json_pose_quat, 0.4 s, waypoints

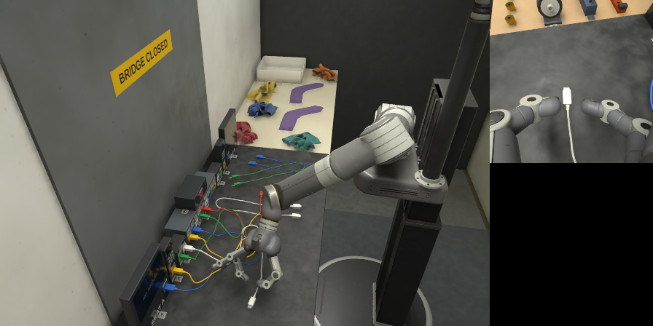R 433 504 68, 13 67 -73, 98 -21 -2, 26, tips 0 -26 158, 30 125 156, 0 23 160, -30 125 157. Camera 225 1206 1047, 24 -78 -58, -96 -27 -3
{"arm": {"position": [0.433, 0.504, 0.068], "rotation": [0.238, -0.726, -0.582, -0.277], "gripper": 0.026, "thumb": [0.000, -0.026, 0.158], "index": [0.030, 0.125, 0.156], "middle": [0.000, 0.023, 0.160], "ring": [-0.030, 0.125, 0.157]}}

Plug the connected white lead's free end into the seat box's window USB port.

{"arm": {"position": [0.429, 0.513, 0.009], "rotation": [0.231, -0.671, -0.624, -0.328], "index": [0.030, 0.126, 0.156]}}
